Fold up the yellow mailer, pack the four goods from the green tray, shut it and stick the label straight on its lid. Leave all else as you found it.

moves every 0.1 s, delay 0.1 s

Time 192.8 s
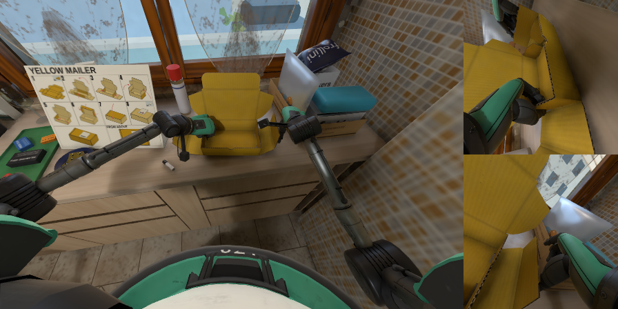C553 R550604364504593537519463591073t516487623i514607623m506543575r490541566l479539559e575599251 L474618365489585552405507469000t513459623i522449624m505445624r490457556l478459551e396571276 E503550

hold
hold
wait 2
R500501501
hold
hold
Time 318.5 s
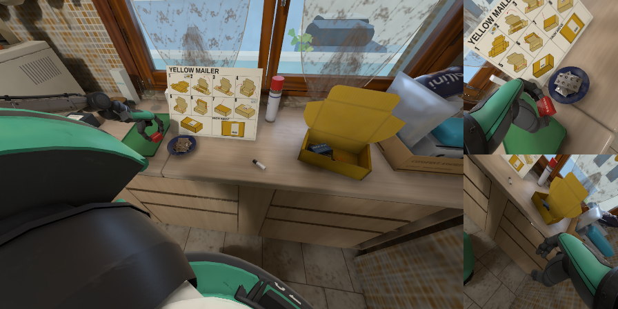C548 R611588248500600500491500600034t515522625i524571626m506571626r490540567l478539560e593512148 L424604373499600500444500417035t515477624i523427625m506427625r490458557l478459552e384523281 E534546

L558494498500506499500
L558496497500506500500
L558497496500506500500
L558498496500506500500
L558498496500506500500
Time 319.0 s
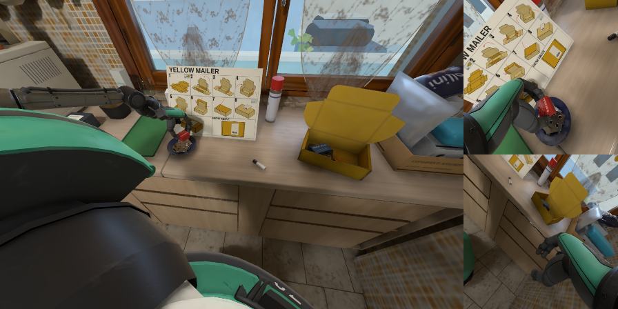C548 R611588248500600500491500600034t515522625i524571626m506571626r490540567l478539560e593512148 L453602371500600500436500423035t515477624i523427625m506427625r490458557l478459552e388524292 E534546

L558498496500506499500
L558498496500506499500
L558498495501507500500
L558498495501507500500
L557498496500506500500
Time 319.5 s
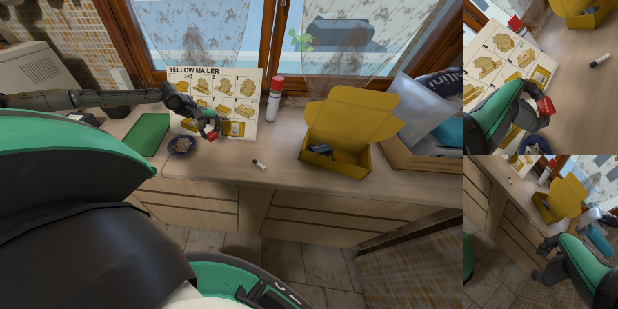C548 R611588248500600500491500600034t515522625i524571626m506571626r490540567l478539560e593512148 L483602369500600500428500431035t515477624i523427625m506427625r490458557l478459552e396534307 E534546

L557498496500506500500
L558498495501506500500
L558499494501506500500
L557499492500506499500e538518527
L557499492500506499500e540515525
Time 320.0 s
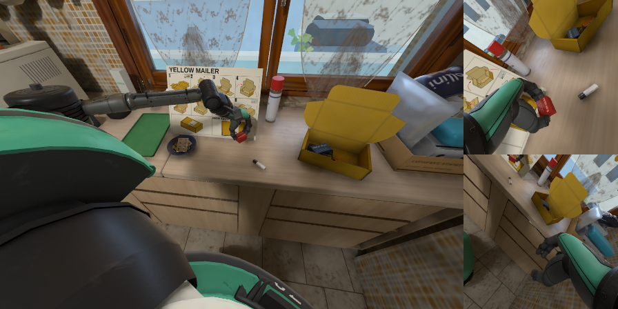C548 R611588248500600500491500600034t515522625i524571626m506571626r490540567l478539560e593512148 L512601366500600500421500439035t515477624i523427625m506427625r490458557l478459552e413545322 E534546

L557499491501506500500e543513523
L557500489501506500500
L557500489500506500500
L557501489500506499500
L557501488500506499500
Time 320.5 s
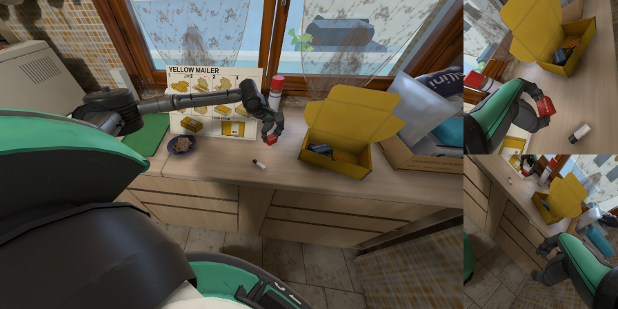C548 R611587248500600500491500600034t515522625i524571626m506571626r490540567l478539560e593511148 L541601360500600499415500448035t515477624i523427625m506427625r490458557l478459552e437551331 E534546

L556500488501506499500
L556500488501506500500e552502504
L557500489501506500500
L557500489500506499500t500485497i500508499r499499499l500499499
L556501488500506499500
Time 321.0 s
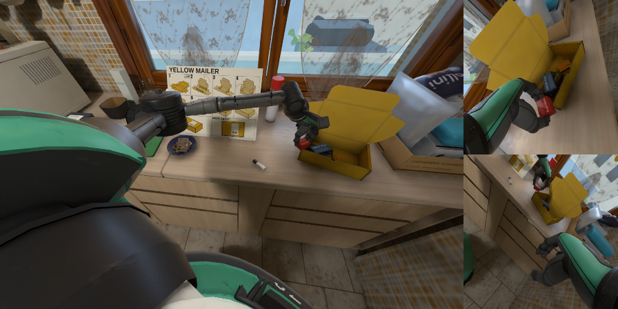C548 R611588248500600500491500600034t515522625i524571626m506571626r490540567l478539560e593512148 L570602354500600499410499457035t515477624i523427625m506427625r490457556l478459551e464554332 E534546

L556501488501506499500
L557500489501506499500
L557500489501506499500
L556500489
L553501489e560486465
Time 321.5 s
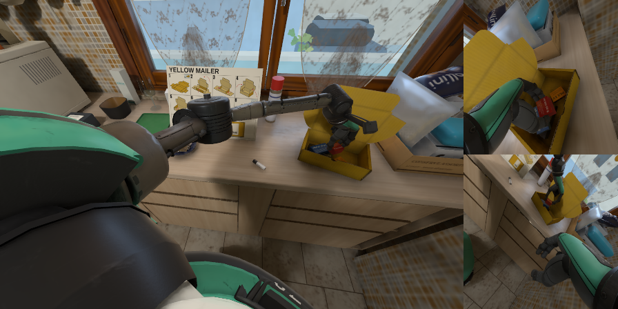C548 R611588248500600500491500600034t515522625i524571626m506571626r490540567l478539560e593512148 L599603348500600500406500466035t514477624i524428626m507427625r490457556l478458551e493552322 E534546

L535500493e542487474
L515498499501500499500e518492488
hold
hold
L498500501
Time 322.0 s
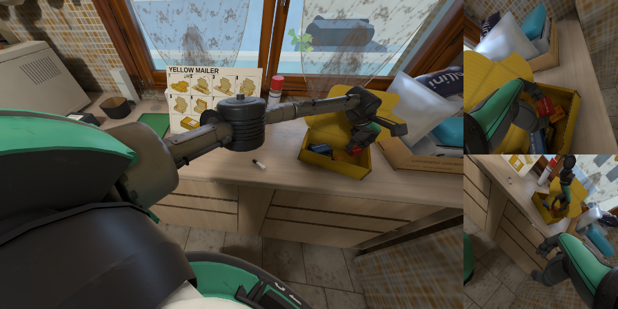C548 R611587248500600500491500600034t515522625i524571626m506571626r490540567l478539560e593512148 L608602346500600500406500467035t514477624i524428626m507427625r490457556l478458551e504548314 E534546

hold
hold
L500511500t502484496i499507498
L499522501e504505496
L498529501e505507495
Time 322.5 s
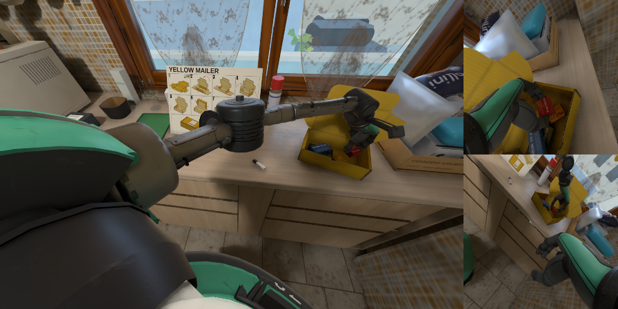C548 R611588248500600500491500600034t515522625i524571626m506571626r490540567l478539560e593512148 L607607346500600500406500467035t514477624i524428625m507427625r490457556l478458551e504550314 E534546

L499526501
L499523499
L500517499t501488498i500505499m499506499
L500508500500500500500t500496500i500502500m500502500
L500503500t500501500i500499500m500499500
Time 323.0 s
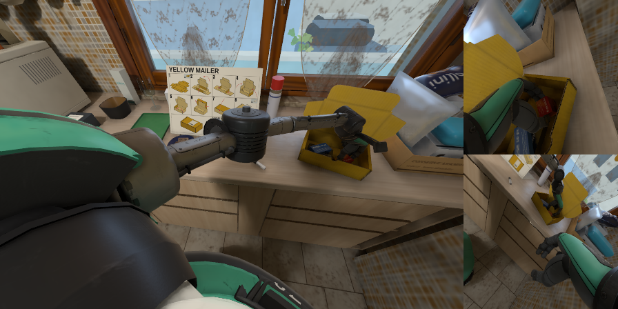C548 R611588248500600500491500600034t515522625i524571626m506571626r490540567l478539560e593512148 L607617346500600500406500467036t515478624i524427625m506427625r490457556l478458551e506553311 E534546

Lt500501500i500499500
Lt500502500i500498500m500498500
Lt500502500i500498500m500498500
Lt500503500i500496500m500496500
Lt500504500i500498500m500498500r500501501l500501501
Lr500501502l501503503
Lr500502506l500501504
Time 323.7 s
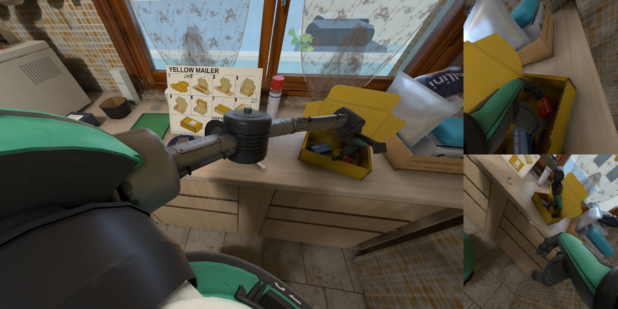C548 R611588248500600500491500600034t515522625i524571626m506571626r490540567l478539560e593512148 L607617346500600500406500467045t514483624i524423625m506422625r490457556l478458551e506553311 E534546

Lr500501504l501502504
Li500499500r500501507l501501505
Ll501501504
Lr500501504l501500504
Lr500500502
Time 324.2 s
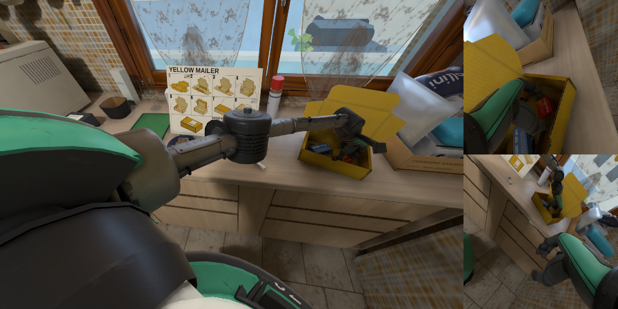C548 R611588248500600500491500600034t515522625i524571626m506571626r490540567l478539560e593512148 L607617346500600500406500467046t514484624i524422625m506422625r490459565l479461558e506553311 E534546

hold
L500492500
L500479500
L499470500t501494500i500506500m500506500
L496469500t501489500i500511500m500511500
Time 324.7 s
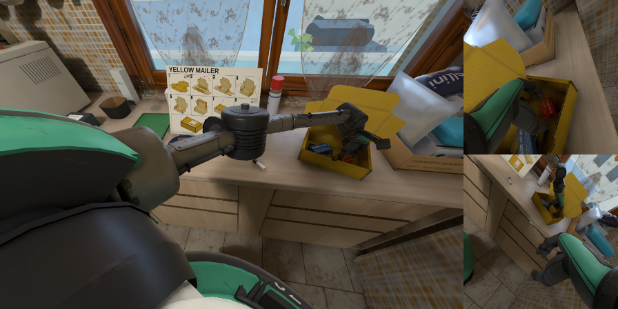C548 R611588248500600500491500600034t515522625i524571626m506571626r490540567l478539560e593512148 L607611346500600500406500466045t514483624i524423625m506423625r490459566l479461560e504551313 E534546

L489475501500497500500t501495500i500502500m500502500
L480484501500491500500t501487497i499506499m500506498r500500498l500500498
L472493501500485500500t500498500i500504500m500504500r500501500l500501500e468494525
L469498501499482500500t500497499i500504499m500503499l500500499
L469500502499482500500t501489497i499507498m500506498r500500498l500499499
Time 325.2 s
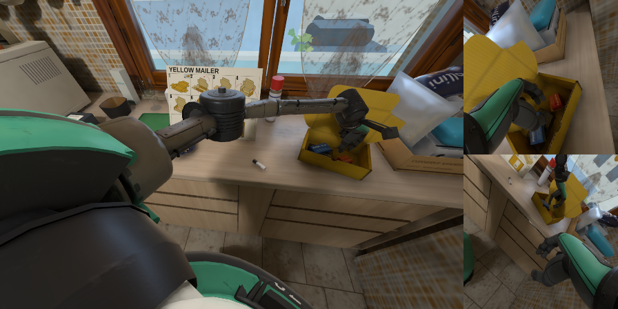C548 R611588248500600500491500600034t515522625i524571626m506571626r490540567l478539560e593512148 L597603347501600501413501450024t516472624i524433625m506433625r490460566l479461559e491548324 E534546

L470500502499481501500t500502500i500499500m500499500r500500501l500499501
L471501501500481501500t500494499i500503500m500504500r500499499l501500500
L471501501500481501500t499507503i501497502m500498502r500500502l500501501
L471505502500481500500t500499500i500501500m500501500r500499500
L471508502499481500500t499505502i500499501m500498501r500500501e485501506
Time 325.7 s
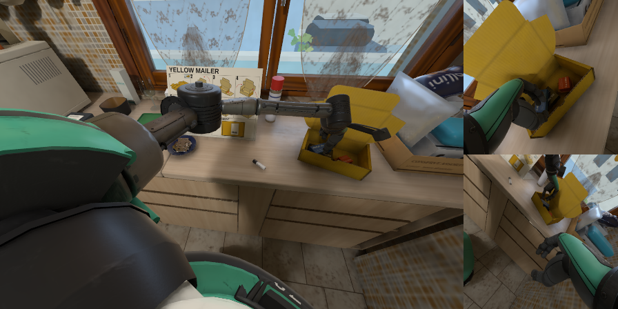C548 R611588248500600500491500600034t515522625i524571626m506571626r490540567l478539560e593512148 L582604348501600501434501425021t515470624i524434625m506434625r490460566l478461559e479548330 E534546

L478513501499485501500
L489515501500492501500
L498516500t500501500
L501515499
L500511499
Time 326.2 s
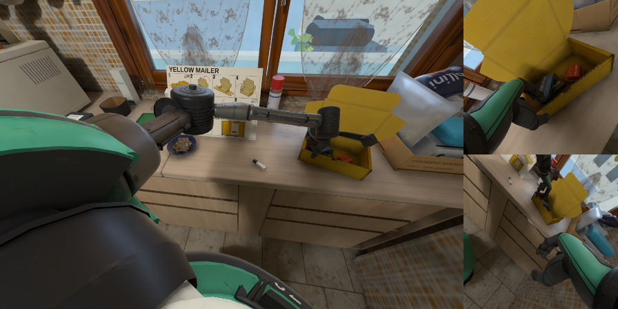C548 R611588248500600500491500600034t515522625i524571626m506571626r490540567l478539560e593512148 L576611348500600500445500416024t515473625i524434626m506434625r490460566l478461559e477551330 E534546

hold
hold
hold
Lt500494500i500506500m500505500
hold
Li500507500m500505500
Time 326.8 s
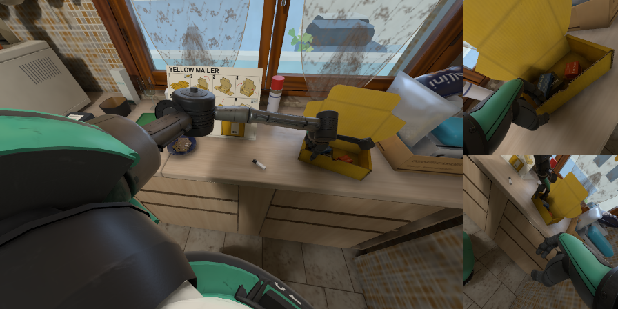C548 R611588248500600500491500600034t515522625i524571626m506571626r490540567l478539560e593512148 L576612348500600500445500417019t515470625i524436626m506436625r490460566l478461559e477551330 E534546

Lt500495500i500507500m500505500
Lt500495500i500507500m500505500
Li500507500m500505500
Lt500495500i500506499m500506500
Lt500495500i500502499m500506500
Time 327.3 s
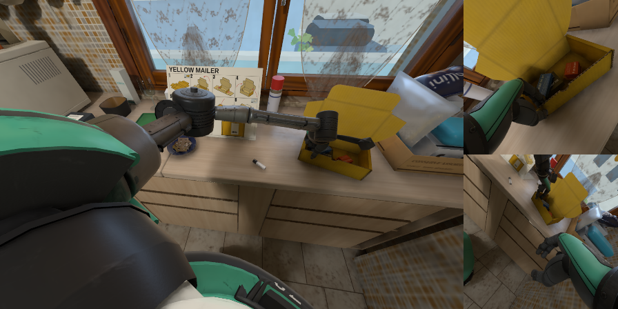C548 R611588248500600500491500600034t515522625i524571626m506571626r490540567l478539560e593512148 L576612348500600500445501417003t515463625i524445627m506443626r490460566l478461559e477551330 E534546

L494500497499499500500t500496500m500505500
L483500493499497500500t501490496i498508497m499503497r500500499l501499499
L474500490500495500500t502480491i496515495m499508494r500500497l501499498
L471500489500494500500t503473487i495518493m499512492l501499497
L471500488500494500500r500500497e479498505
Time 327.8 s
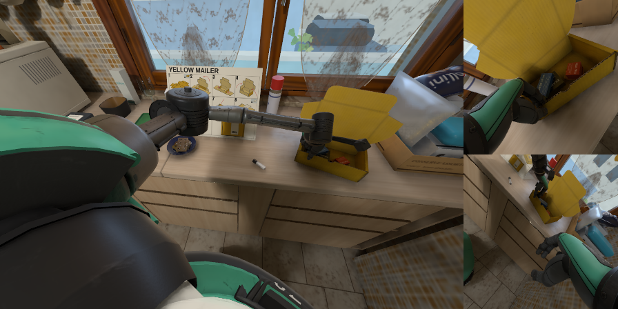C548 R611588248500600500491500600034t515522625i524571626m506571626r490540567l478539560e593512148 L569612345500600500449500414000t515460624i524447626m506447624r490460564l479461558e470552332 E534546

L472499488500495501500r500500497l501500498
L478499491500496501500t502486495i499508497m498506497r500500499
Lt501500500i501500500m499500500r500500501l500500501
L497500499t500501500i501498500m499499500
Lt500501500i501498500m500498500
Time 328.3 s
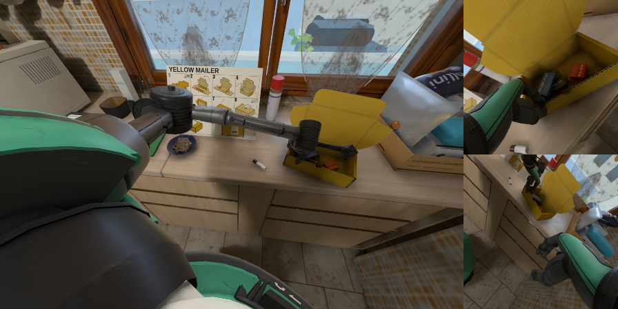C548 R611587248500600500491500600034t515522625i524571626m506571626r490540567l478539560e593512148 L559612341500600500455500411000t515462625i523447626m508447625r490460562l479460556e464551333 E534546

Lt500501500i500498500m500498500
Lt500502500i500497500m500497500
Lt500509500i500490500m499492500r500500501l500500501
Lt501511500i500487500m499490501r500500502l500500502
Lt501508500i500490500
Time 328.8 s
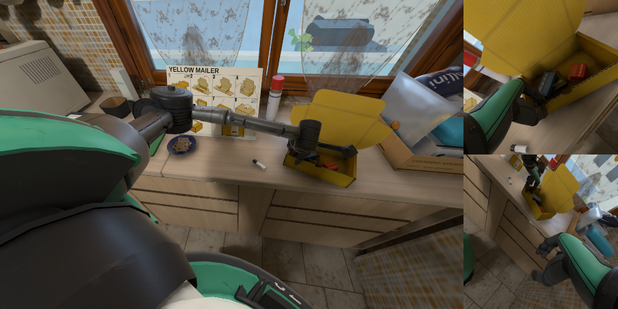C548 R611587248500600500491500600034t515522625i524571626m506571626r490540567l478539560e593512148 L559612341500600500455500411011t514467625i523441626m507440625r490460564l479460557e464551333 E534546

Lr500500502
Lm499498500
Ll500501501
hold
Li501501500
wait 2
R505497520504504502500t500496500i500504500m500504500
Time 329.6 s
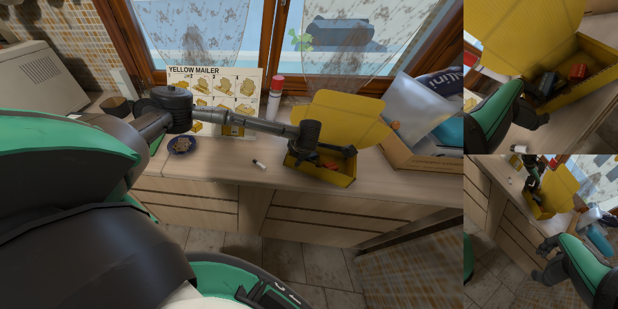C548 R611587248500600500491500600034t515522625i524571626m506571626r490540567l478539560e593512148 L559612341500600500455500411024t515473625i524434626m506434625r490460566l478461560e464551333 E534546

R510495540509508504500t500490500i500510500m500510500
R513494552511509506500t500490500i500510500m500510500
R514493553511509506500
R513493552512509505500
R512493551512510505500i500501500 L499497500
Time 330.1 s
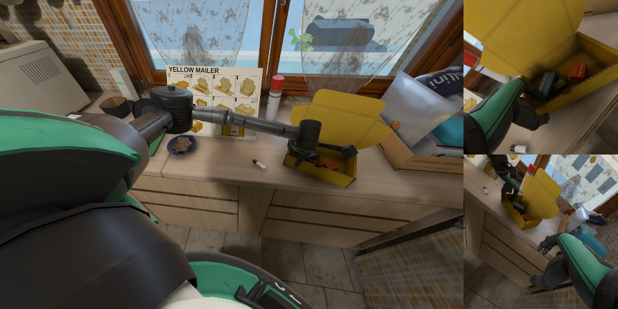C548 R617584271493598517506483598054t515512625i524581626m506582626r490540567l478539560e605526158 L559612341500600500455500411024t515473625i524434626m506434625r490460566l478461560e463551333 E534546

R512493551512510505500 L499487500
R512494551512510505500 L498475502501500499500t500502500i500498500m500498500
R512494551512510505500 L490466515503501493500t500507500i500492500m500493500
R512494550512510504500 L480463530506501486500t500513500i500487500m500487500
R512494551512510504500 L473464541508501482500t500514500i500486500m500486500e444489500
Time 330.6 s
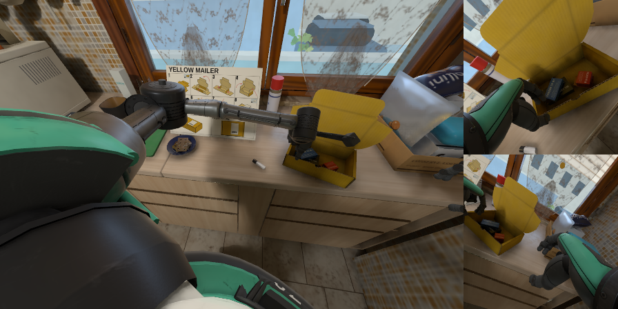C548 R624581298488592538524466591055t515512625i524582626m506582626r490540567l478539560e612547174 L556600347509599504455508411037t515479625i524427626m506427626r490460566l478461560e454548334 E534546

R511494550511510504500 L472468543508502482500e444490496
R511494550512510505500e501527540 L473472546509502482500e448492492
R512496550512510505500 L477476547509502482500
R513495550512510505500 L486477549508502481500
R512497549511509504500 L495479551508502481500
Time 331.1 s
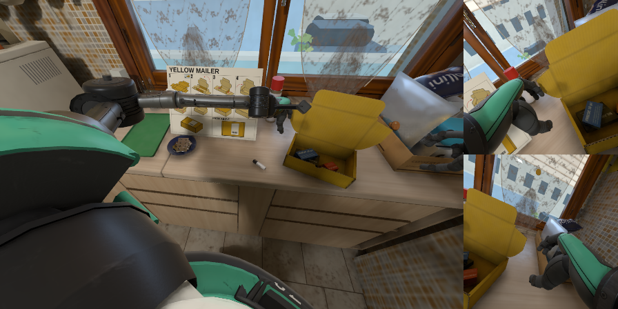C548 R631578323488582556542453577055t515512625i524582626m506582626r490540567l478539560e613562194 L546586371540590517459535416056t515489625i524418626m506417626r490460566l478461560e431545331 E534546

R511497550509508503500 L506481551508502481500
R509498552507506502500 L515484549508501482500
R504500553505504501500 L529492541506501487500e529512507
R499502549 L537499531
R497502532 L530501516
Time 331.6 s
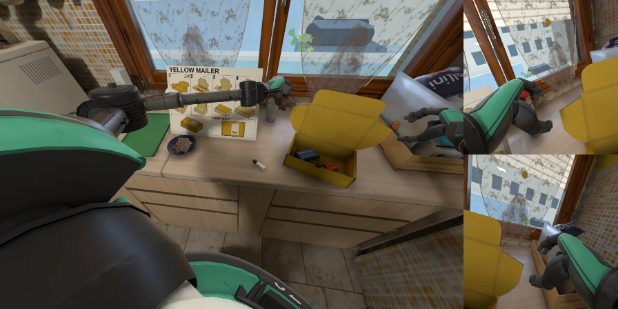C548 R634578349489575565550447568055t515512625i524582626m506582626r490540567l478539560e608568219 L556579393561576524467552422056t515489625i524418626m506417626r490460566l478461560e439549332 E534546

L514500505501499499500
L502499499
hold
R499499500
hold
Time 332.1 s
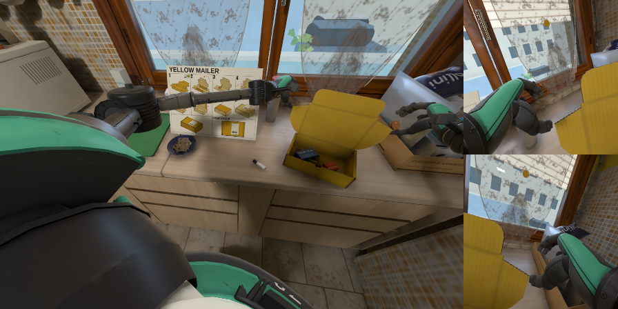C548 R634577352490575566550447568055t515512625i524582626m506582626r490540567l478539560e607568223 L560579395561575526468553422056t515489625i524418626m506417626r490460566l478461560e443550333 E534546

hold
L501501501
hold
hold
hold
